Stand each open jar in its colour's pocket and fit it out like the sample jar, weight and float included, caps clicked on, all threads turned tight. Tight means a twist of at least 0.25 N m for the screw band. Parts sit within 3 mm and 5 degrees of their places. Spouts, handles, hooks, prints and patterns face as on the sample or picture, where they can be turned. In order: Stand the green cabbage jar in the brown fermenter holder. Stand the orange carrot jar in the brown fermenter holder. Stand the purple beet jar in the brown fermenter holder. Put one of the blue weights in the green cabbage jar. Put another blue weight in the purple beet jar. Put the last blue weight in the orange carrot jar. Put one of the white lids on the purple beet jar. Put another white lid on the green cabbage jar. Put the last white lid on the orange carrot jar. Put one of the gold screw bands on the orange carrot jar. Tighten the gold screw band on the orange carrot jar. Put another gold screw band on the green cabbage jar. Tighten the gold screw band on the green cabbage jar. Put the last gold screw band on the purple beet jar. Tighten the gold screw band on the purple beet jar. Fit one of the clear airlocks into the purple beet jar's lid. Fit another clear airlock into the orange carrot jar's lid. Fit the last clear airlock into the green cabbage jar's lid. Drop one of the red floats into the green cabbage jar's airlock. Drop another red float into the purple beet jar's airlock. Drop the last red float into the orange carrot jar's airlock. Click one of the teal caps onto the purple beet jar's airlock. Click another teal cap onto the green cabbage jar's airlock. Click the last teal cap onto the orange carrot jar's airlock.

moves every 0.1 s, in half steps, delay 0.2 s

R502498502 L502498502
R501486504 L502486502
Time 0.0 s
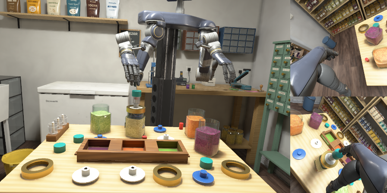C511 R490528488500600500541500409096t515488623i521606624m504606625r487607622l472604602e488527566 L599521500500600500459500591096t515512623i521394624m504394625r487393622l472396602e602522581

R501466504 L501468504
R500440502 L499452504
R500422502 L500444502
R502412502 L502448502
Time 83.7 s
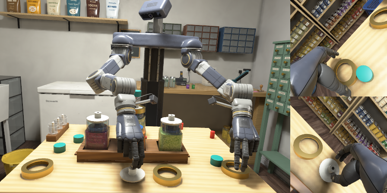C511 R499575388499600500531500405042t514518624i524575625m507576625r490540566l478540559e451528481 L585579402500600500521500598096t515512623i524394624m506394625r490460566l479460559e614535502

hold
hold
L499498504
hold
R500508502t501504500i500496500m500495500
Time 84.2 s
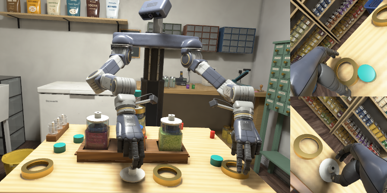C511 R499575388499600500531500405042t514518624i524575625m507576625r490540566l478540559e451528481 L586579401500600500520500598096t515512623i524394624m506394625r490460566l479460559e614535502

R497526504502498498500
R495534503t500504500i500496500m500495500
R497532504t500504500i500496500m500495500
R499522504i500496500m500495500
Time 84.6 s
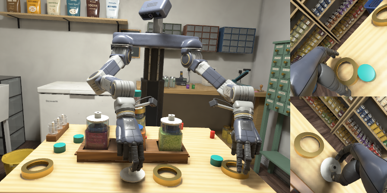C511 R498581388500600501532501405033t515522624i524571625m507571625r490540566l478540559e452530481 L586579401500600500520500598096t515512623i524394624m506394625r490460566l479460559e614535502

Rt500503500i500496500m500495500
Rt500503500i500496500m500495500
Rt500504500i500496500m500495500
Rt500504500i500496500m500495500
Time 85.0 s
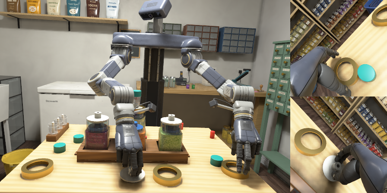C511 R499583388500600501532501405025t515525624i524567625m507565625r490540566l478540559e452531482 L586579401500600500520500598096t515512623i524394624m506394625r490460566l479460559e614535502

Rt500504500i500496500m500495500
Rt500501500i500496500m500498500
Rt500499500i500496500m500501500
Rt500501500i500501500m500498499
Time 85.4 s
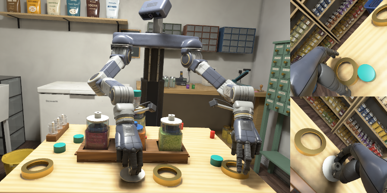C511 R499583388500600501532501405018t515528624i524562625m507561626r490540566l478540559e452531482 L586579401500600500520500598096t515512623i524394624m506394625r490460566l479460559e614535502

Rt501509498i499499499m499495498r500500499
Rt501515496i499496498m499493497r500500497l500500497
Rt501510497m500495498l501500497
Rt500510498m500494498r500500497
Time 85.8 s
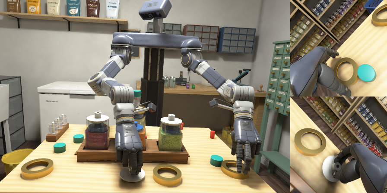C511 R499583388500600501532501405016t516529624i523562625m506560625r490540565l478540558e452531482 L586579401500600500520500598096t515512623i524394624m506394625r490460566l479460559e614535502

R500492502t500511497i499494499r500500497l501501498
R500482502t500512497l500500498
R500466502m500493497r500500497l500500498
R497450504t501513497i499494498r500500497l500500498
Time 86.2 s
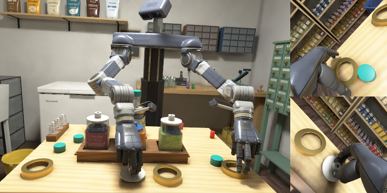C511 R499581388500600501532501405016t515530624i523561625m506560625r491540561l479540555e452530481 L586579401500600500520500598096t515512623i524394624m506394625r490460566l479460559e614535502

R497432508l500501498
R500412514t501513496r500501498l500501498
R501400522t501514496e479464491
R497400532t501515496i499493498m499492497r499501499l500501499e473464494
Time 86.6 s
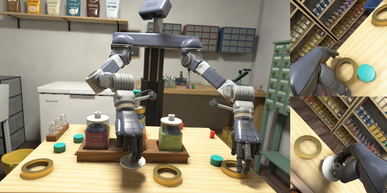C511 R499567389500600501531500405016t515529624i523561625m507560625r491540558l479541552e449526480 L586579401500600500520500598096t515512623i524394624m506394625r490460566l479460559e614535502

R497408546500500500500t501516495i499492497m499491496r499501499l500501499e472474500
R497416560e469482505
R497432574r500501499e464492513
R496456590500500500500i499493498r500501499
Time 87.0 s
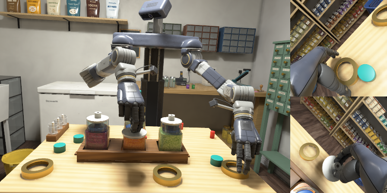C511 R498545401500600500531500405015t515530624i524561625m506559625r490542557l478542551e441521481 L586579401500600500520500598096t515512623i524394624m506394625r490460566l479460559e614535502

R496482592
R496504582
R499518562502500500500
R500524540
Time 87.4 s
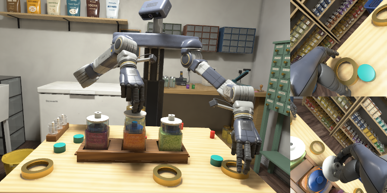C511 R497541417500600499531499405015t515530624i524561625m506559625r490542556l478542551e433525486 L586579402500600500520500598096t515512623i524394624m506394625r490460566l479460559e614535502

R501520522
R500510510
Re496496499
hold
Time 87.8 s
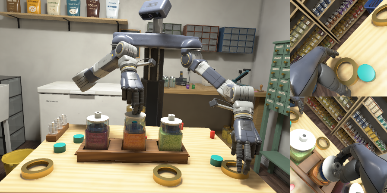C511 R497545423500600500531500405015t515530624i524561625m506559625r490542556l478542551e432529489 L586579401500600500520500598096t515512623i524394624m506394625r490460566l479460559e614535502

hold
R499506504
R499512504
R499514504
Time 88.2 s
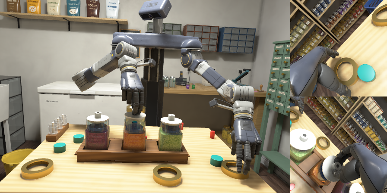C511 R497546423500600500531500405015t515530624i524561625m506559625r490542556l478542551e431529489 L586579401500600500520500598096t515512623i524394624m506394625r490460566l479460559e614535502

R500514502
R500514502
R499510504
R499504504
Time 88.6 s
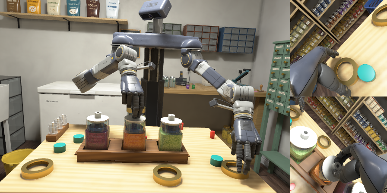C511 R497549423500600500531500405015t515530624i524561625m506559625r490542556l478542551e431531491 L586579401500600500520500598096t515512623i524394624m506394625r490460566l479460559e614535502

hold
hold
Rt500508498i499496499m500496498
R500500502t500501500i500500501m500499500
Rt500499500i500502500m500502500
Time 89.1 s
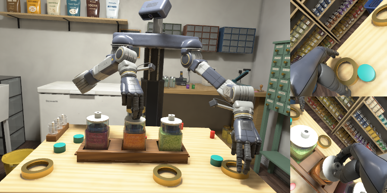C511 R497550423500600500531500405015t515530624i524561625m506559625r490542556l478542551e431531491 L586579402500600500520500598096t515512623i524394624m506394625r490460566l479460559e614535502

R500498502t500498500i500503500m500503500
R500496502t500497500i500504500m500504500
R500490502498500500500t500492500i500508500m500510500r500499502l500499501
R500474502t500485500i500515500m500517500r500497503l500500503
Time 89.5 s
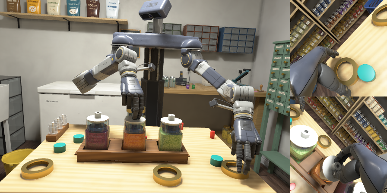C511 R497550423500600500531500405020t515527624i524564625m506562625r490542556l478542551e431531491 L586579401500600500520500598096t515512623i524394624m506394625r490460566l479460559e614535502

R503458496t500479500i500521500m500523500r500499506l500499503
R522454475t500475500i500525500m500525500r500499504l501498506
R544462450t500475499i499523500m500526500r500500503e546452452
R559486432t500483498i499515499m500519500r500500502l500500503e560456452
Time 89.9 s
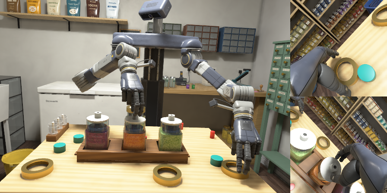C511 R498543422500600499531499405059t515509625i524583626m506584626r490540561l478541554e433526487 L586579402500600500520500598096t515512623i524394624m506394625r490460566l479460559e614535502

R564514427500500500500i500509498m500510499r500500502l500500502
R561536428r500500502
R555550433r500500502
R549562441r500500502
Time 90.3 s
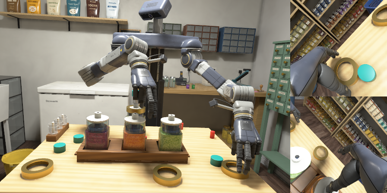C511 R511543407500600500531500405096t515488623i523602625m506606625r490540564l478540559e448519478 L586579401500600500520500598096t515512623i524394624m506394625r490460566l479460559e614535502

R545574446
R537586457
R527592466
R517586478e542514502
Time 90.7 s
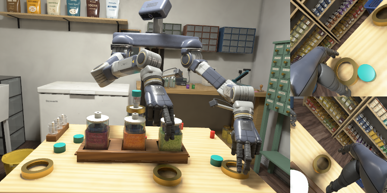C511 R523560392500600500531500405096t515488623i524605625m506606625r490540566l478539559e463521476 L586579401500600500520500598096t515512623i524394624m506394625r490460566l479460559e614535502

R508574489
R501558496
R500542502
R500520502
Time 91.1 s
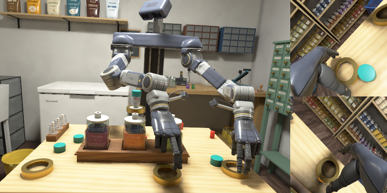C511 R526575389500600500531500405096t515488623i524605625m506606625r490540566l478539559e469524477 L586579401500600500520500598096t515512623i524394624m506394625r490460566l479460559e614535502

hold
R497500504
hold
L498498502
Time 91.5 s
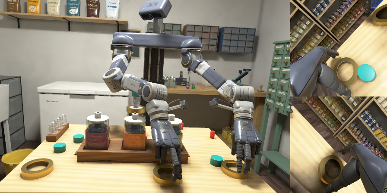C511 R526579388500600500531500405096t515488623i524605625m506606625r490540566l478539559e470525477 L586579401500600500520500598096t515512623i524394624m506394625r490460566l479460559e614535502

hold
hold
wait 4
R497512504t500510501i500495500m500494500
R497528504502500500500
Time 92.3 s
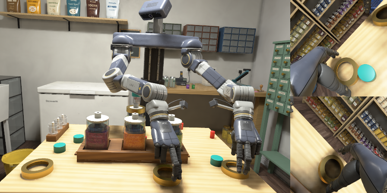C511 R526579389500600500531500405096t515488623i524605625m506606625r490540566l478539559e470525477 L586579401500600500520500598096t515512623i524394624m506394625r490460566l479460559e614535502

R497530504t500508501i500497500m500494500
R497522504t500506500m500494500
R497512504t500502500i500507498m500494500
Rm500494500
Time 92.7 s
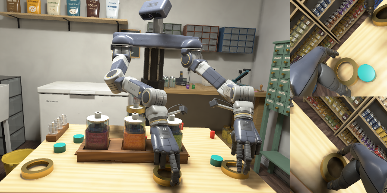C511 R526585389500600500531500405086t515496624i524598627m506597625r490540566l478539559e472527478 L586579401500600500520500598096t515512623i524394624m506394625r490460566l479460559e614535502

Rt500504501m500499501
Rt500516502i500497501m500494501r500501499l501500499
Rt501529500i500490502m500488499r500500497l500500497
Rt501536498i499485503m500481499l501500497
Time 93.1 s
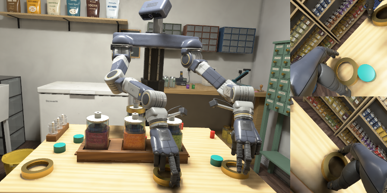C511 R526585389500600501531501405085t515498624i523601626m506597625r490540566l479539559e472527478 L586579401500600500520500598096t515512623i524394624m506394625r490460566l479460559e614535502

Rm500480498r500500497
Rm500479498r500500497l501501498
Rl500500498
Rr500500497l500500498
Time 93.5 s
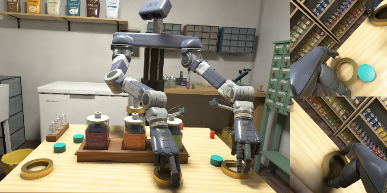C511 R526585389500600501531501405082t515501625i524600626m506597625r490540561l479540555e472527478 L586579401500600500520500598096t515512623i524394624m506394625r490460566l479460559e614535502

Rl500500498
Rr500501497l500501498
hold
R499488504
R497474504498498500500r500501499l500501498
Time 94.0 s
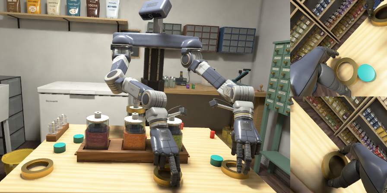C511 R526585389500600501531501405082t515501625i524600626m506597625r490541558l479541553e472527478 L586579401500600500520500598096t515512623i524394624m506394625r490460566l479460559e614535502

R497458504498486500500
R495444505500474500500
R490424513500468498500t500533497r499501499
R483408522500466498500e459476492
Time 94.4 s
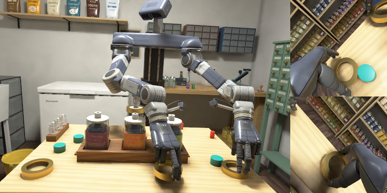C511 R525577389500600500541500409082t515501625i524600626m506597625r490541557l478542551e469525477 L586579401500600500520500598096t515512623i524394624m506394625r490460566l479460559e614535502

R475406531500464500500e452474495
R468410538500464500500
R461418547500464500500
R455424554500464500500
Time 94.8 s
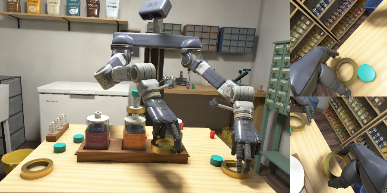C511 R521558395500600500563500423082t515501625i524600626m506597625r490542556l478542551e458521476 L586579401500600500520500598096t515512623i524394624m506394625r490460566l479460559e614535502

R451432559502466500500
R446440565502466500500
R443452570502464498500
R440464572502464498500e448506522
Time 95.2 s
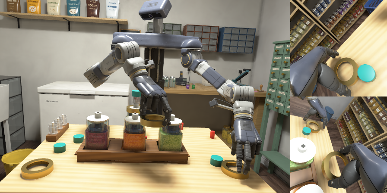C511 R510543407500600499581500442082t515501625i524600626m506597625r490542556l478542551e446521479 L586579401500600500520500598096t515512623i524394624m506394625r490460566l479460559e614535502

R445482567502466500500e454506521
R455502556502468500500e466512521
R470518538502468500500
R483524520502470500500
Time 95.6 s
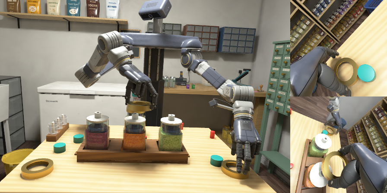C511 R499539421501600499594499465082t515501625i524600626m506597625r490542556l478542551e436523484 L586579401500600500520500598096t515512623i524394624m506394625r490460566l479460559e614535502

R495516509502482500500
hold
hold
R498498502500500500500
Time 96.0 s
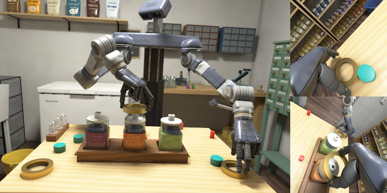C511 R497542423501600500598499479082t515501625i524600626m506597625r490542556l478542551e435525485 L586579401500600500520500598096t515512623i524394624m506394625r490460566l479460559e614535502

hold
R500500502
hold
hold
hold
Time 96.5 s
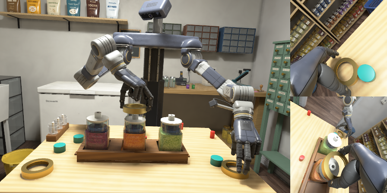C511 R496542423501600500598499479082t515501625i524600626m506597625r490542556l478542551e435525485 L586579401500600500520500598096t515512623i524394624m506394625r490460566l479460559e614535502

R499500504
hold
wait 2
R500504502502500500500
R502510500502500502500
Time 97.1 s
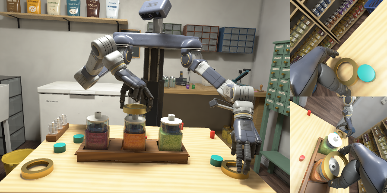C511 R496542423501600500598499479082t515501625i524600626m506597625r490542556l478542551e435525485 L586579401500600500520500598096t515512623i524394624m506394625r490460566l479460559e614535502

R502520502
R500526502
R500530502
R499530504t502532498m501479499r500501499
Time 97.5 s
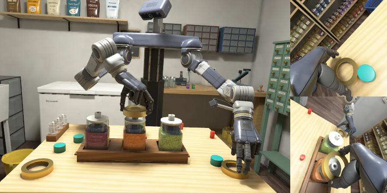C511 R497547423500600501598501479082t515501625i524600626m506597625r490542556l478542551e436527486 L586579401500600500520500598096t515512623i524394624m506394625r490460566l479460559e614535502

R499522504
R500512502
R500504502
hold
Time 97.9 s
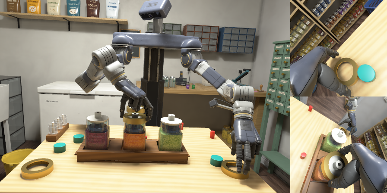C511 R497551423500600501598500479082t515501625i524600626m507597625r490543556l478542550e436529487 L586579401500600500520500598096t515512623i524394624m506394625r490460566l479460559e614535502

hold
R500502502500520500500
R499502504500542500500
R499504504500568500500e480524525
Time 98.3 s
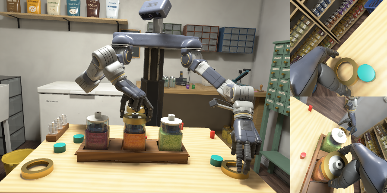C511 R497551423500600501596501474082t515501625i524599626m507597625r490543556l478542550e436530488 L586579401500600500520500598096t515512623i524394624m506394625r490460566l479460559e614535502

R499504504502588500500
R499504504500596500500
R501504504500598500500
R501504504500598500500
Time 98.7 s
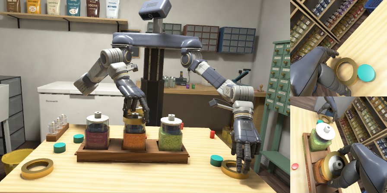C511 R497552424500600501565501424082t515501625i524599626m507597625r490543556l478542550e432536493 L586579402500600500520500598096t515512623i524394624m506394625r490460566l479460559e614535502

R501504504500598500500
R502504502500598500500e547494471
R502504502500598500500
R502502502500598500500
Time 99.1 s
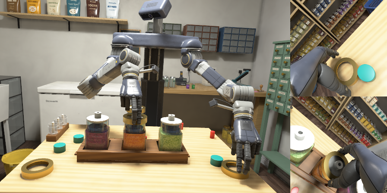C511 R497552424501600501497501400082t515501625i524599626m507597625r490543556l478542550e439537490 L586579401500600500520500598096t515512623i524394624m506394625r490460566l479460559e614535501

R502502500500596500500e577480461
R502502500500582500500
R504502501500566500500e532446464
R504504503500558500500e501398456
